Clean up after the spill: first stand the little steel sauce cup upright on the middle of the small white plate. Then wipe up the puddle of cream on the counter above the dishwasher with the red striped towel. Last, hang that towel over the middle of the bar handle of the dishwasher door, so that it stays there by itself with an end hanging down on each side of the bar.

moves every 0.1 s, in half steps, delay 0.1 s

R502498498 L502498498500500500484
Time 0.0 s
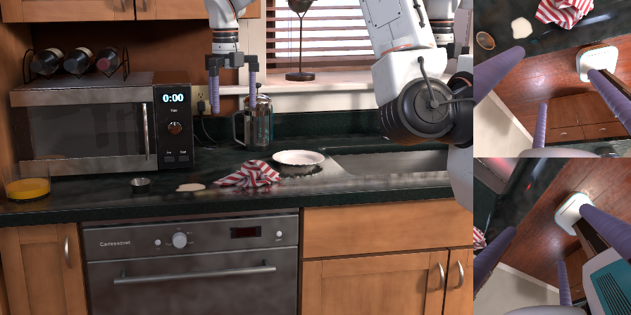C516 R624561565500600500599500513116e721491554 L493565567500600500599500513116e564466507

L486508502
L462522506
L438538513
L422548515
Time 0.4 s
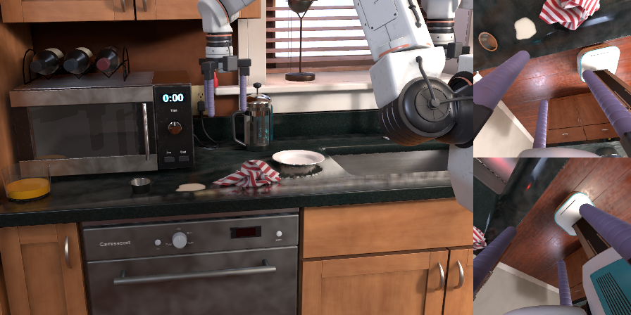C516 R624561565500600500599500513116e721491554 L488568568500600500599500513100e560468509

L416552517
L414552517
L416550517
L416550517e432570535
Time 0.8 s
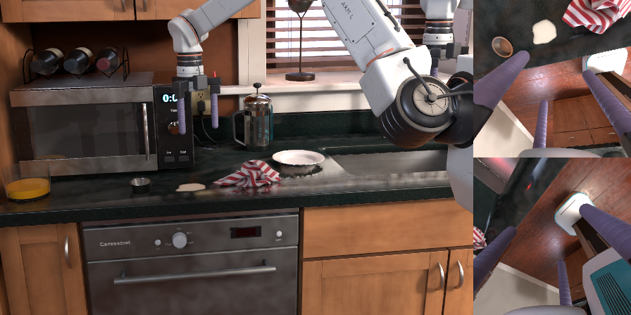C516 R624561565500600500599500513116e721491554 L466582573501600499599499513100e539482518

L416550517e434578533
L418552519
L420556519
L424562517
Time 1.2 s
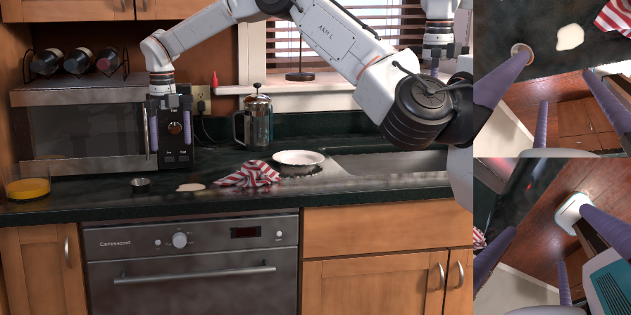C516 R624561565500600500599500513116e722491554 L447595577501600499599499513100e524501523

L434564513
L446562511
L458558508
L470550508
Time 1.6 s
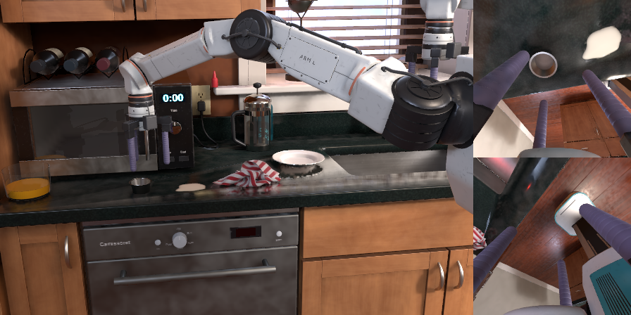C516 R624561565500600500599500513116e722491554 L434609580501600499599499513100e513522525

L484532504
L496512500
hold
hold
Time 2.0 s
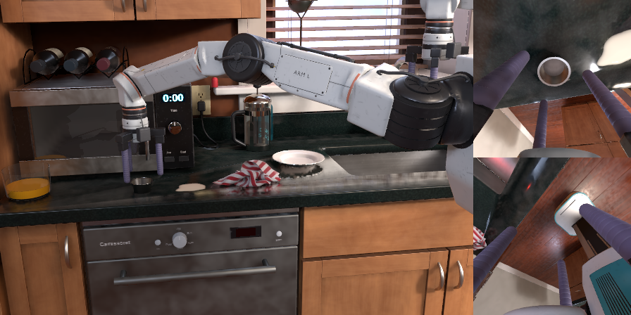C516 R624561565500600500599500513116e722491554 L431614581500600500599500513100e510529526

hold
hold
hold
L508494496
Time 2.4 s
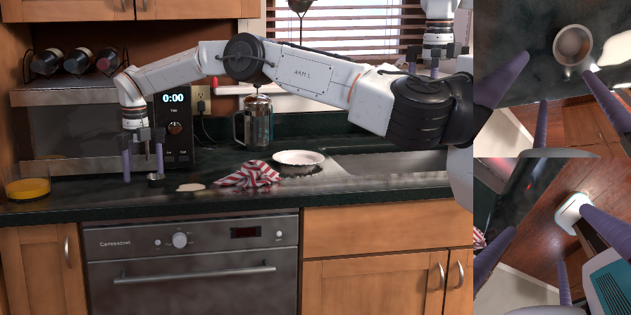C516 R624561565500600500599500513116e722491554 L431614581500600500599500513100e510529526

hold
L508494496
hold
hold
